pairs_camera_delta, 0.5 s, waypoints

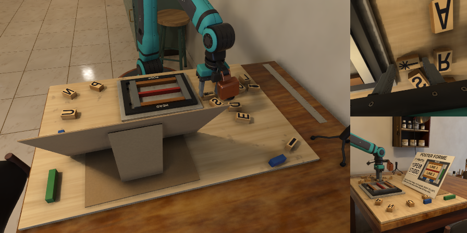R 135 -100 870, -3 70 71, 96 -17 21, 57. Camera 593, 3 -70 -71

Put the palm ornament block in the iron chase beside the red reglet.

position x=+0 y=+6 z=+5
